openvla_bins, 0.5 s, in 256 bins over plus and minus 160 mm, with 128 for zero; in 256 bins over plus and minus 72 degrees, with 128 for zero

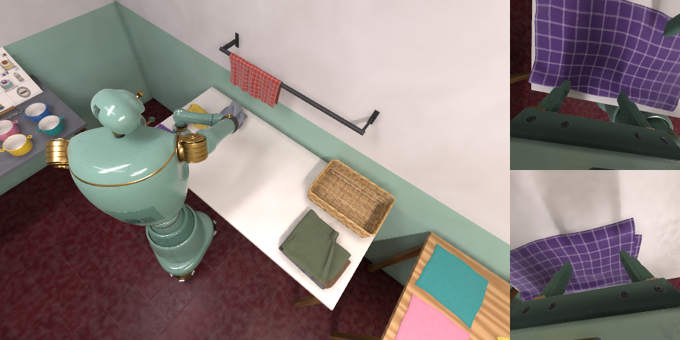R -430 -162 1498, -16 60 78, 76 58 -29, 87. L -608 -160 1485, 3 41 91, 76 58 -29, 87. Base. Camera 1288, 6 -51 -86

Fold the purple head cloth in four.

100 108 140 127 127 128 210 145 146 120 129 129 127 209 128 128 128
